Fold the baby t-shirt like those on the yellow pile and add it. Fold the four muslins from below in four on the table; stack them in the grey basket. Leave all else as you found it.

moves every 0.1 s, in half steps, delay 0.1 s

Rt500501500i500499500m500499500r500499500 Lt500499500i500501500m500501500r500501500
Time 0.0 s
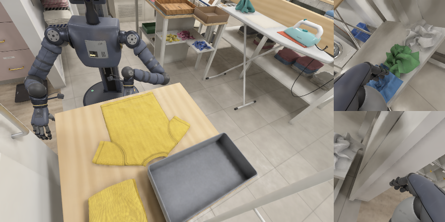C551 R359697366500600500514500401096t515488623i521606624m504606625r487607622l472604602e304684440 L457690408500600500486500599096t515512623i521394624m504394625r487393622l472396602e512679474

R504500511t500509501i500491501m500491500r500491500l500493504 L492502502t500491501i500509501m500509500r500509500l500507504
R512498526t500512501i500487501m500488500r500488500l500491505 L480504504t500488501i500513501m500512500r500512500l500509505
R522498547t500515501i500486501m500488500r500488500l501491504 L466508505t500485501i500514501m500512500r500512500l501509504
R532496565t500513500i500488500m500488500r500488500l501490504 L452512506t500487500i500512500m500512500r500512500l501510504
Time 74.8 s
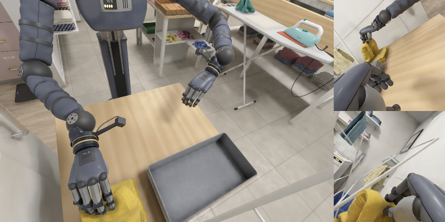C551 R475605266534565431529424442000t512539623i522553626m503552628r487548622l473549609e390598365 L535614364482597481567526570039t515480624i521427625m504426625r487426621l472424609e572571466

R486532529495502497500
R487532527495502497500
R489532525493500497500
R488534523493500497500
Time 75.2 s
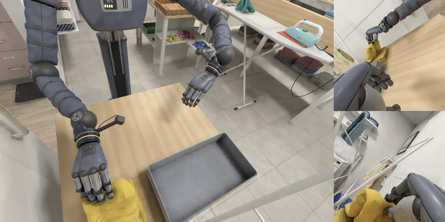C551 R472611272534561429526421444000t512539623i522553626m503552628r487548622l473549609e390605374 L535614364482597481567526570039t515480624i521427625m504426625r487426621l472424609e572571466

R488538523493500497500e519528551
R490538520495502497500e517522543
R493540516496502499500e513514532
R494540511496502499500
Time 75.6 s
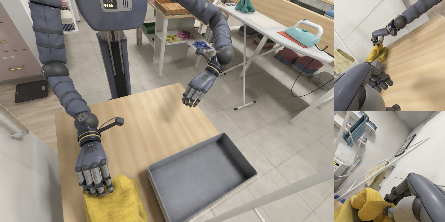C551 R470619277535558426525418448000t512539623i522553626m503552628r487548622l473549609e393611384 L535614364482597481567526570039t515480624i521427625m504426625r487426621l472424609e572571466

R495532507
R497522505
R498510502500502500500
hold
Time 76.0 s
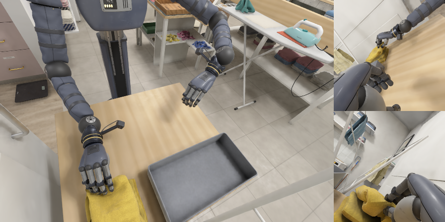C551 R469626279535556425524417449000t512539623i522553626m503552628r487548622l473549609e393612386 L535614364482597481567526570039t515480624i521427625m504426625r487426621l472424609e572571466

hold
hold
hold
hold
Rt508538480i497474487l499501500
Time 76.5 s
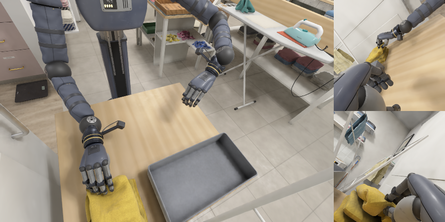C551 R469626279534556425523417449000t512539623i522553626m503552628r487548622l473549609e393612387 L535614364482597481567526570039t515480624i521427625m504426625r487426621l472424609e572571466

R498498502t506526488i498484493m502492494r500506500l498506501
Rt503500499i499504499m501512500r499516501l498516501
R498498502t503481501i499519499m501519498r500526501l499523500
Rt503477501i499521498m500516498r501518500l501520499
R499498504t501480501i500518499m500513498r501508498
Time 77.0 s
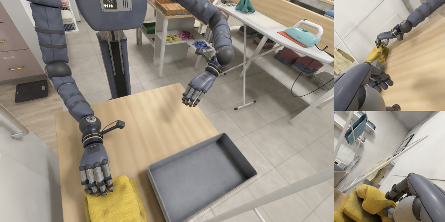C551 R468626279534556425523417449010t514536623i521559626m504563627r486564623l471564610e393612387 L535614364482597481567526570039t515480624i521427625m504426625r487426621l472424609e572571466

R494496511502498502500t500492500i500507500m500506499r501504498l501506499
R490492520504498501500t500499500i500501500r500503499e486508519
R484484530507496503500i500498500e462502512
R481480537509496504500
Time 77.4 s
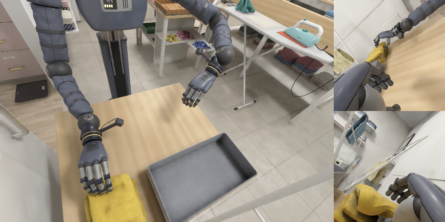C551 R467625281535558426524418448042t515518624i521576625m504575625r488574621l472577609e392613390 L535614364482597481567526570039t515480624i521427625m504426625r487426621l472424609e572571466

R481472539516496507500t500501500
R484472542523498512500
R488470541528498515500
R492470540529500514500
